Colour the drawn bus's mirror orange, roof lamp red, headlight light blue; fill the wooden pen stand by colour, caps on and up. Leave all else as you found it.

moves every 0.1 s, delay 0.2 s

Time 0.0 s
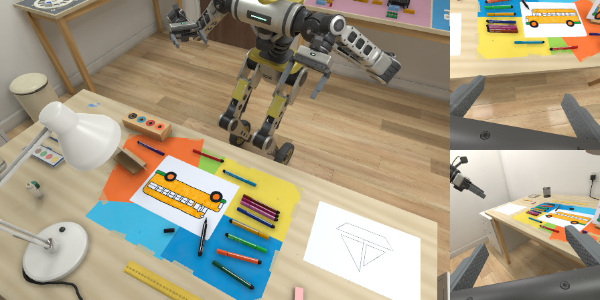C548 R469635515540511409409494460110e466672620 L559634434455575452430503571110e643634464

hold
R500498500 L500498500
R500492500e500492500 L500492500e500492500
R500483500e500483500 L500483500e500483500
R500477500e499478500 L500476500e500476500
R500475500e497477499 L500474500e500474499
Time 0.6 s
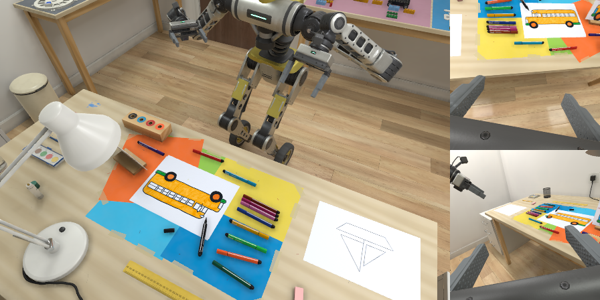C548 R469630515540511409409494459110e466668620 L559629434455575452430503571110e643630464

R500476500e497478499 L500476500e500475499
R500479500e499479500 L500480500e500479500
R500480500e501480500 L500481500e500481500
R500480500e501479500 L500480500e500480500
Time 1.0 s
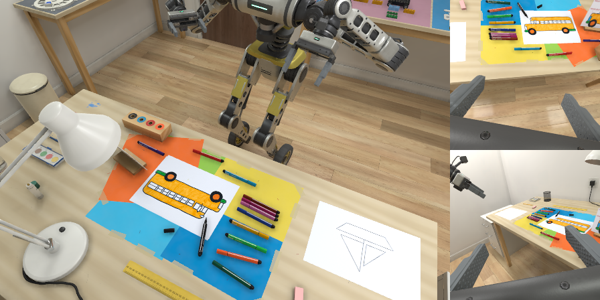C548 R469620515540511409409494459110e465659620 L559619434455575452430503571110e644620464

R500479500e501479500 L500479500e500479500
R500482500e503480501 L500482500e500483501
R500489500e506486501 L500489500e499490501
Re504494501
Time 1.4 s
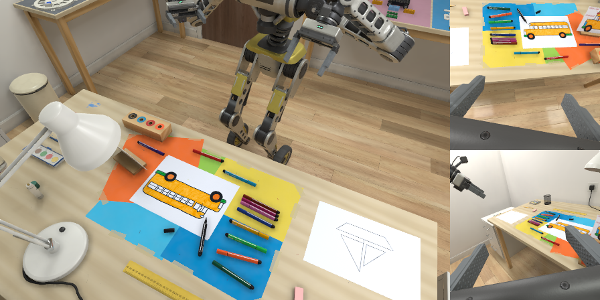C548 R469612515540511409409493459110e465649620 L559611434455575452430503571110e644611464

hold
hold
hold
hold
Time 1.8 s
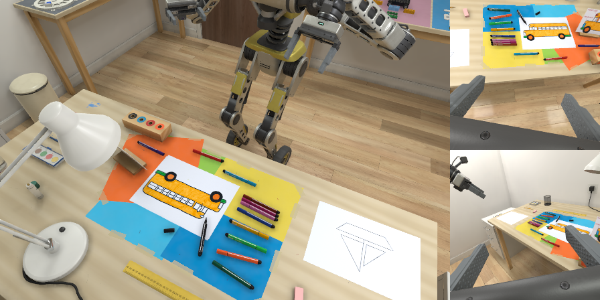C548 R469612515540511409409494460110e466648620 L559611434455575452430503571110e643611464

L500500500 B500500501
B502500506
B504500514
B507500523
B509500531
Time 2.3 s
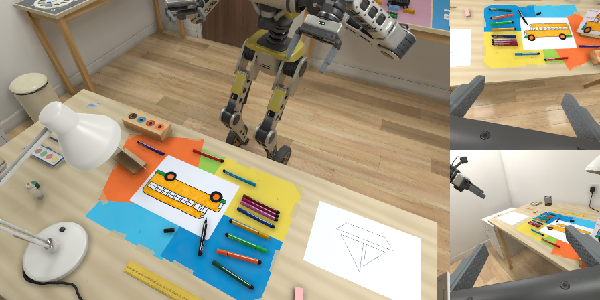C548 R469612513541511410410494458110e465648618 L561611433456575451428503570110e645611465

B511500538
R500500499 L501500500 B513501545
B515501551
R501500499 B516501557
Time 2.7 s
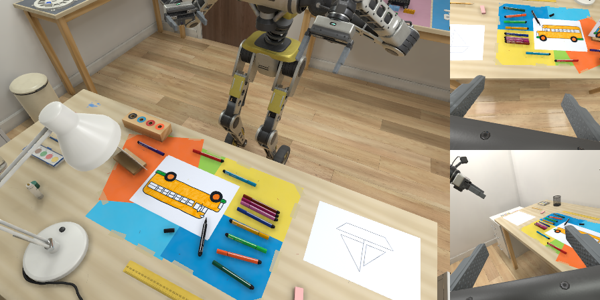C548 R472612500551511415415494448110e456648604 L572611431461575446421503561110e652611472

B518501563
B519501569
B521501573
L501500500 B522502576
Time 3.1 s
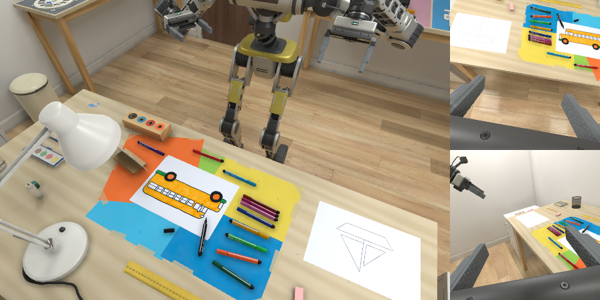C548 R482612476568511428428494431110e445648578 L595611431474575440410503543110e662611486

B523502579
B523502582
R500500500 B523502583
B524502584
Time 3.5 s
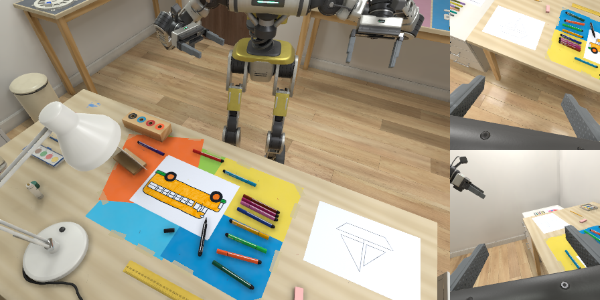C548 R496612456582511444444494417110e438648543 L616611435487575435403503524110e671612505

B524502584
B524502583
B523501581
B522501578
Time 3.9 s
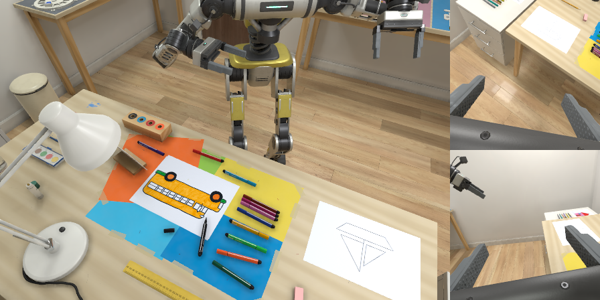C548 R521612433594511469469494405110e440648506 L642611447505575434400503495110e675612527

B521501575
B520502571
B519502567
B518501562
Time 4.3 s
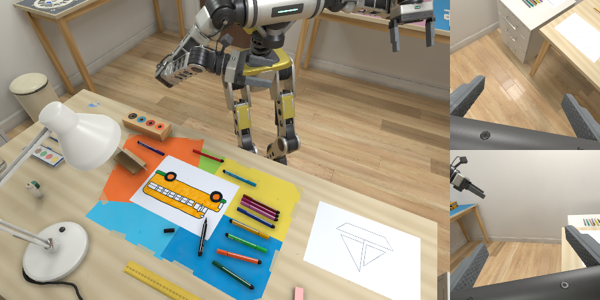C548 R545612421599511490491494401110e450648473 L660611461520575437404503473110e674612547

B516500556
B514500549
B512501543
L500500499 B510501536
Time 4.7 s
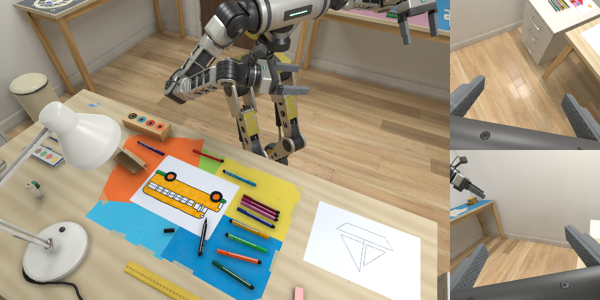C548 R561612416599511505506494400110e462648451 L669611473529575441409503460110e670612562

R499500500 B508500528
B506500520
B504500512
L500500499
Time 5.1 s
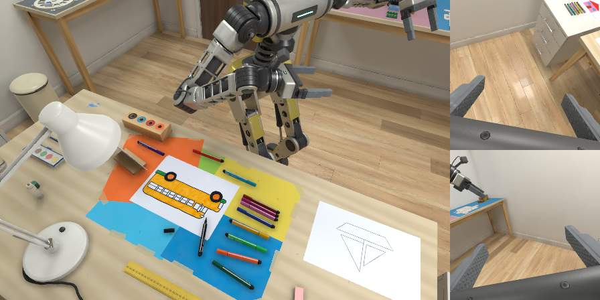C548 R572612415598511514515494401110e470648440 L674611480534575444413503451110e667611569

B502500495
R499500500 B504500486
L500500500 B507500477
L500500499 B511500468
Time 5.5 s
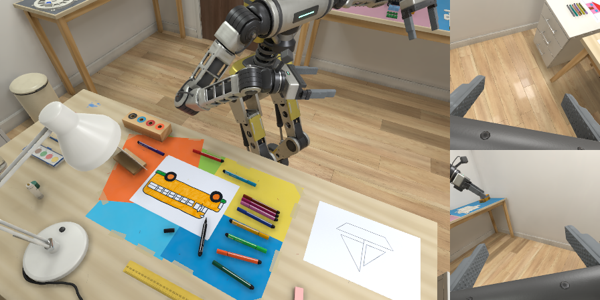C548 R571612413599511512513494401110e470648440 L675611477533575443412503453110e669610567

R499500500 B514499460
B516499452
B518499444
B520499438
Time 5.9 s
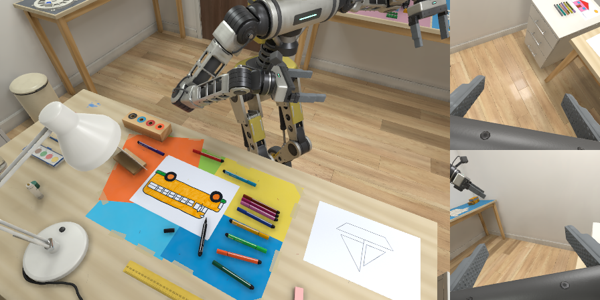C548 R563612408599511501502494400110e465648446 L673611459527575440407503463110e678610549

R500500499 L500500499 B523499432
B524498428
B525498424
L499500500 B526498421
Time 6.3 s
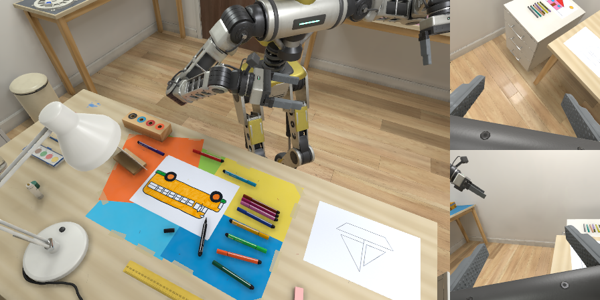C548 R548612399598511481482494402110e459648457 L666611428514575436402503482110e688610515

B527498418
R500500500 B527498417
B527498418
B526498420
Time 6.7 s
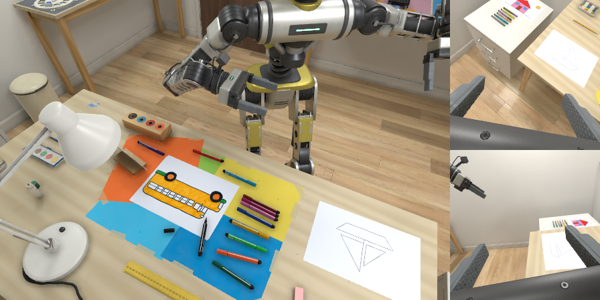C548 R527612394590511458459494409110e455648471 L648611393498575434400503507110e692609472

B526498422
B525498425
B523498429
B521499434
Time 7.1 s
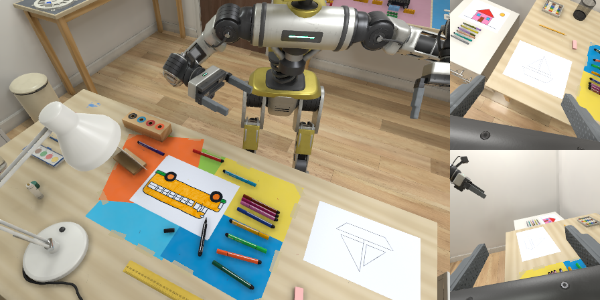C548 R504612394576512436436494423110e455648485 L621611361481575437405503532110e685609431

B519499440
L501500500 B517499447
B515499455
B512500463
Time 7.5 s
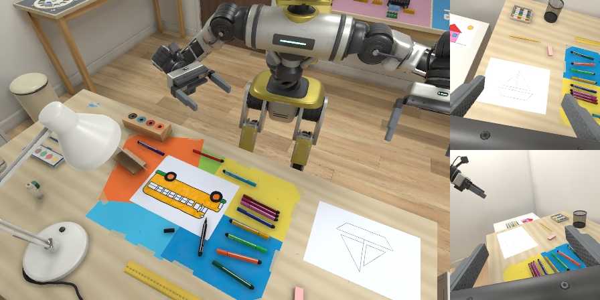C548 R489612397564511424424494435110e457648496 L599611345470575441412503548110e673609401

R501500499 B509500472
L501500501 B507500481
B504500490
L501500500
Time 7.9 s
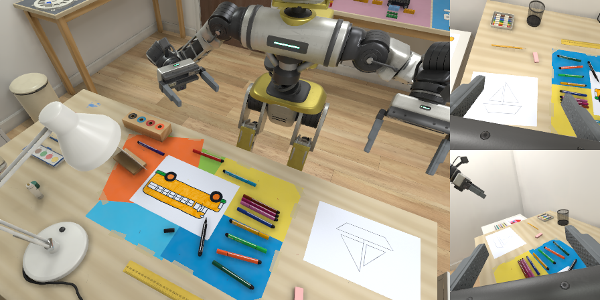C548 R483612399558511419420494441110e458648501 L589611339466575443416503554110e665610387

hold
hold
hold
L493508497500504500460
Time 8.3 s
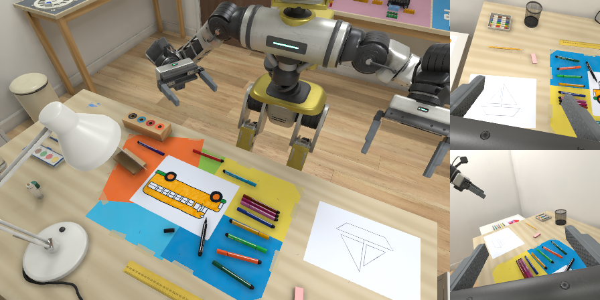C548 R483612399558511419419494441110e458648501 L588611339466575444416503555110e664610386

L485517495500510500460
L474529491500516500460
L466537488500521500460
L469533489500519500460
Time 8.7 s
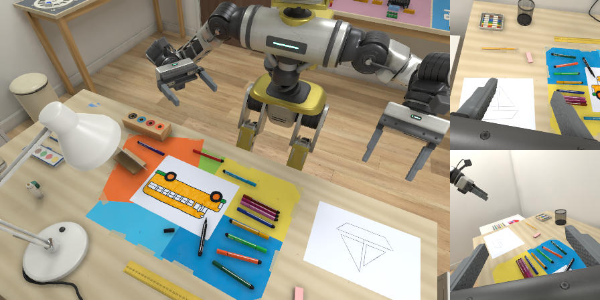C548 R483612399558511419419494441110e458648501 L580620336457575451427503569053e664611386

L478524492500514501500e502477496
L483520494500512501500e498491494
R499500500 L483519494500511501500e492517491
L479522492500513501500
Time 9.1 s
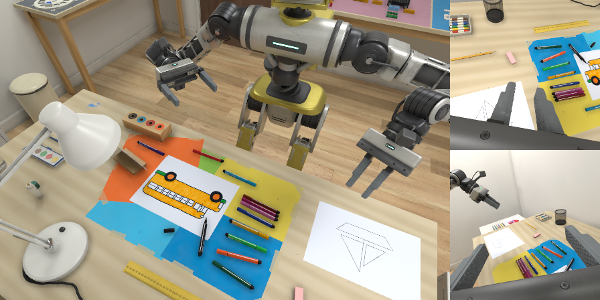C548 R483612399558511419419494441110e458648501 L572630333448575460442503582028e664605384

L469532490500518500500
L460541489500521499500
L453542489500522498500
L451540490501520497500
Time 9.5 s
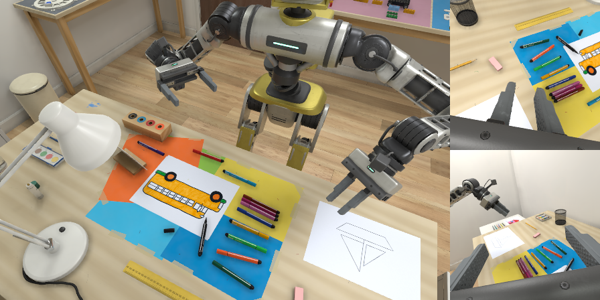C548 R482612399558512419419494441110e458648501 L559643329439575475464502593028e652623376

L451539491501519497500
L452539491501518497500
R500500499 L452539490500518497500
L452538490500518496500
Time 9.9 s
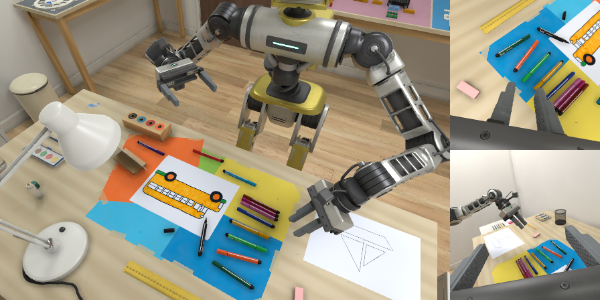C548 R482612399558512419419494441110e458648501 L537661325438578495493502600028e629635367

L454537491501517496500
L459534491501515497500
L470526493501512498500
L481516495500507499500
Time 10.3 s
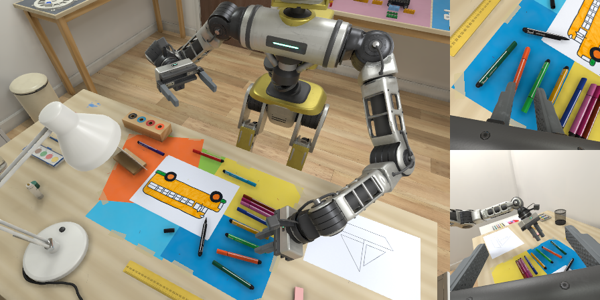C548 R482612399558511419419494441110e458648501 L515678321444582513522500597028e603637361

L492508497
L499502498500500500500
hold
hold
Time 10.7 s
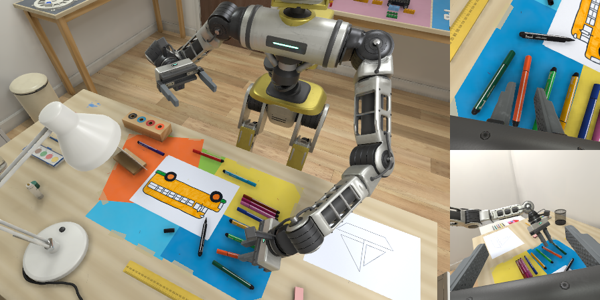C548 R482612399558511419419494441110e458648501 L512681320445582516527500596028e595635361

L498506501500500500493
L495514501
L493521502
L493523502
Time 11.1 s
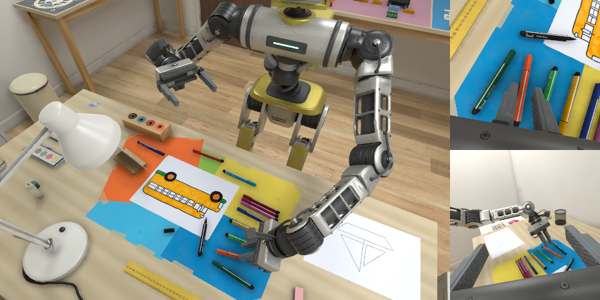C548 R482612399558511419419494441110e458648501 L511683320445582516527500596021e594636361

L495519501
L498511500
L500504500
hold
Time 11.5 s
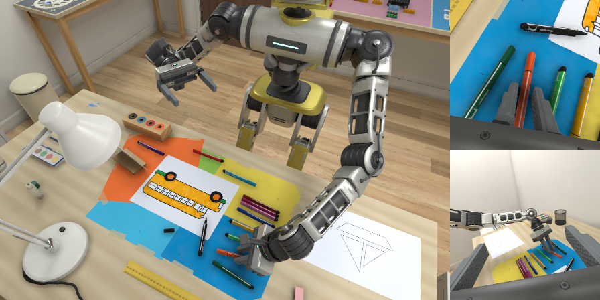C548 R482612399558511419419494441110e458648501 L509691321445582516527500596021e590637363

hold
L500501500
L500502500
hold
hold
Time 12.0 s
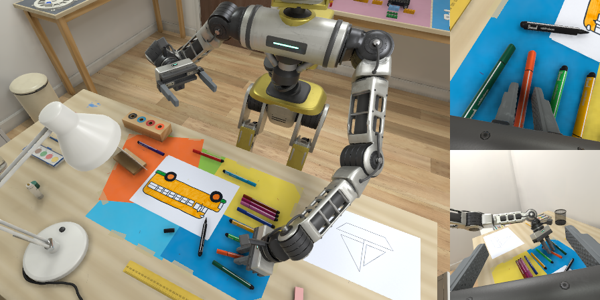C548 R482612399558511419419494441110e458648501 L509692321445582515527500596021e590637363

R499500500 L500500500500501500479
hold
L499500500500500500500
L499499500
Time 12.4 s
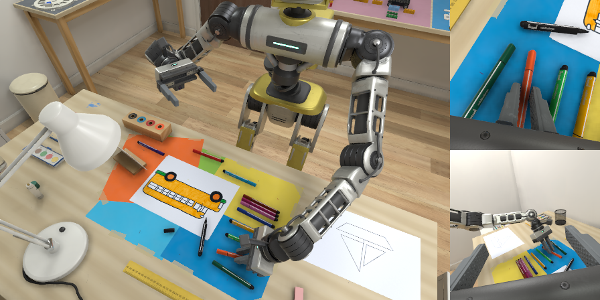C548 R482612399558511419419494441110e458648501 L509691321445582516528500596011e590637363

L500494500
R500501499500500500460 L499486501500501500500
R499508495502501500460 L495477507499505502500
R497518490505503500460 L488470515498510505500
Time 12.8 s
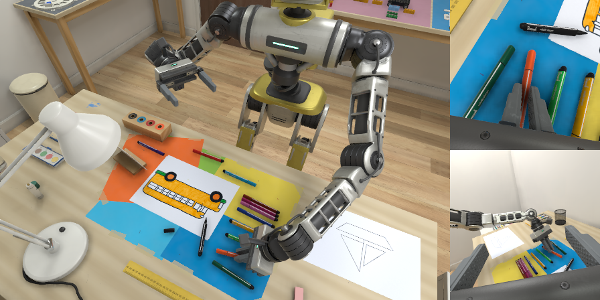C548 R482612399558512419419494441074e458648501 L508687321445582516529500596011e591636362

R494533481509506500462 L479469528496519509500
R492545474513508499500 L471469539494527512500e489502503
R491552470515509499500 L466470545493531513500
R490554469515510500500 L465471547493532514500
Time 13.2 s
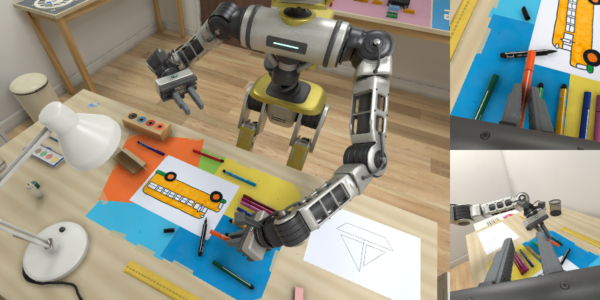C548 R480628390551524417414503449032e456647500 L499674335441575529556513582011e590636362

R490554470515510500500e498507479 L466472546494531514500
R491551473514509500500e502511476 L469474543494529513500
R493539479511507500500 L476480534495523510500
R496526486508505500500 L485486522497515507500
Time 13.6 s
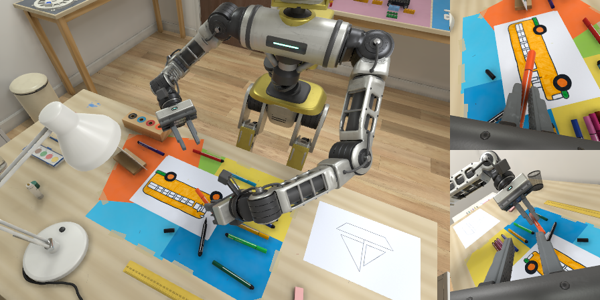C548 R476650377540541418408513462032e455649492 L485663354444568548581533548011e579634364

R498512493 L493493511499507504500
hold
R500500500 L500500500500500500500
hold
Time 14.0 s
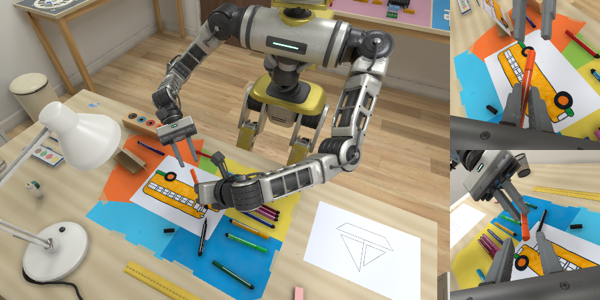C548 R475654375537545419407515466032e455651488 L482660358446566552584538540011e575633364

R500501499500500500494
R502503496
R504505492
R507507486501500500500
R508509482
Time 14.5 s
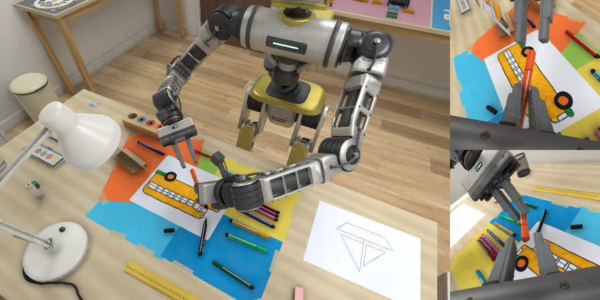C548 R476656373537545419407515465026e456652487 L482660358446566552584538540011e575633364

R507509485
R505507490
R503503495 L500500500
R501501498
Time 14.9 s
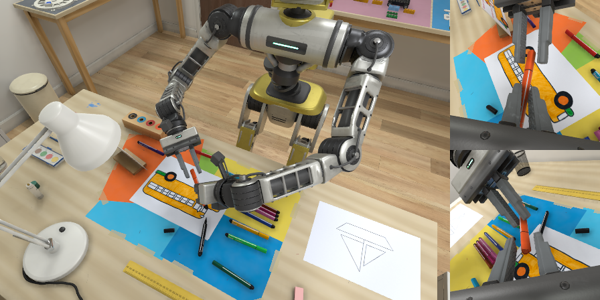C548 R479659366537545419407515466026e458655480 L482660358446566552584538540011e575633364

hold
R500500500500500500474
hold
hold
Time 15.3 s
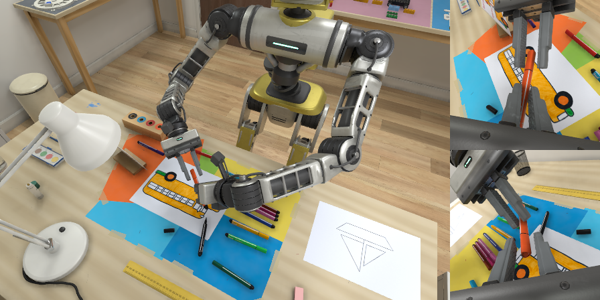C548 R479660366537545419407515466012e458655480 L482660358446566552584538540011e575633364

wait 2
R499500501 L500500499
R499500502 L501501497
R498500503 L503501494499499499500
R497500504501500501500 L504502491498498499500
R496499506 L506502488
